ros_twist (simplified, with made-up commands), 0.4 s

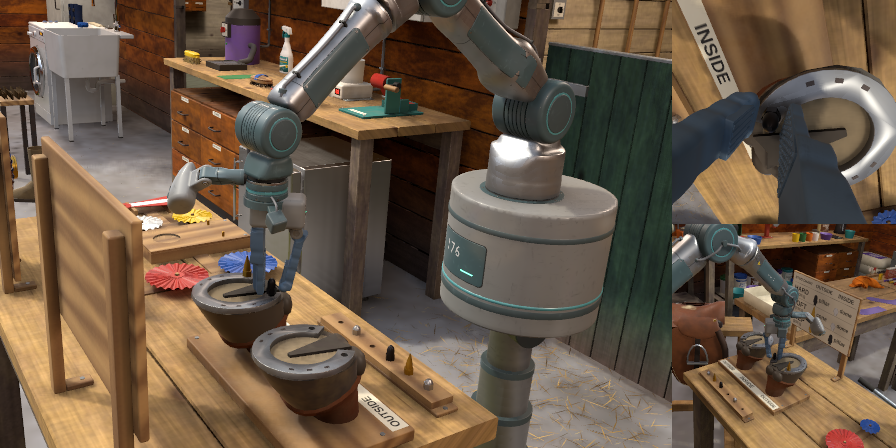R 655 175 138, 0 -1 -100, 91 -41 0, 22. Base. Camera 1004 1180 622, -40 -85 -34, -91 40 5

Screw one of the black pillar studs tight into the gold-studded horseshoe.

twist: {linear: {x: -0.004, y: 0.024, z: 0.000}, angular: {x: -0.01, y: 0.02, z: 2.17}}
gripper: {position: 0.022}
cmd_vel: {linear: {x: 0.000, y: 0.000}, angular: {z: 0.000}}
